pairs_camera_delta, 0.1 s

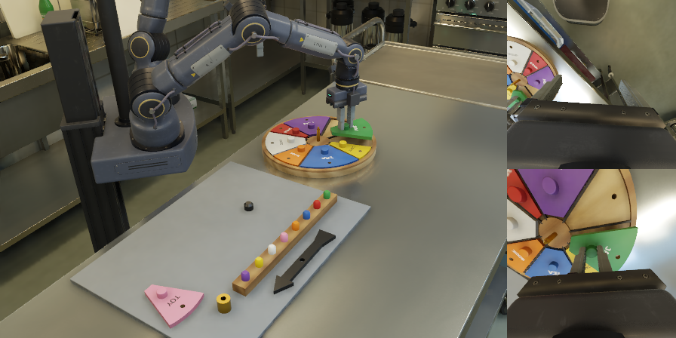R 275 -134 1619, 5 86 52, 91 -26 33, 20. L 11 -403 1784, 6 85 52, -17 -51 85, 110. Base. Camera 1666, -6 -85 -52

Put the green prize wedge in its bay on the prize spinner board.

R: position x=+1 y=+7 z=+4 rotation rx=+0.0 ry=+0.1 rz=-0.1 grip=-20 | L: position x=+0 y=+0 z=+0 rotation rx=+0.0 ry=+0.0 rz=+0.0 | base forward=+0 left=+0 turn_left=+0.0
